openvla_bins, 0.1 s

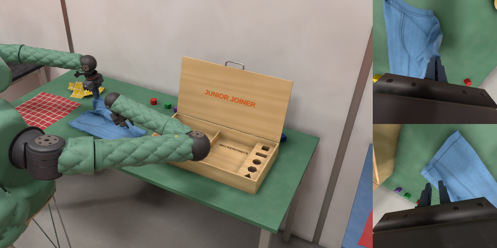R -288 3 1929, 23 52 83, -86 51 -8, 18. L -485 -150 2067, 7 76 65, 49 -59 64, 3. Base. Camera 1172, 0 -83 -56

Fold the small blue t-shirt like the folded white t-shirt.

125 126 129 130 134 138 42 129 127 131 125 127 130 9 128 128 128
